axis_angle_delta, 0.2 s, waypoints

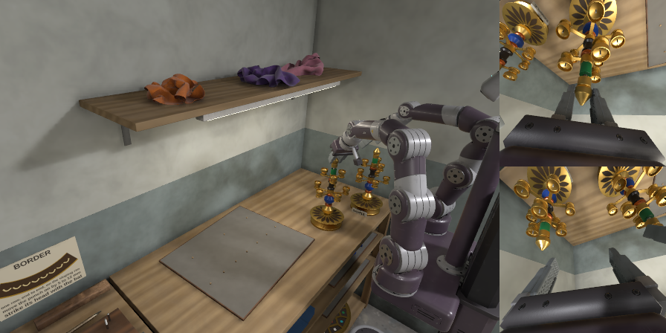R 371 -270 379, 59 -15 -79, 25 97 0, 94. L 448 -112 324, 47 -36 -80, 61 79 0, 31. Base. Camera -61 1010 843, 60 -67 -43, -74 -67 2

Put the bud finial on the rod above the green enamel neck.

right position: 0.0 -0.1 0.0; rotation: 0.58 0.82 0.04 0.1
left position: 0.3 0.0 0.1; rotation: -0.76 -0.65 -0.11 0.8; gripper: 0.0
base: 0.0 0.0 0.0
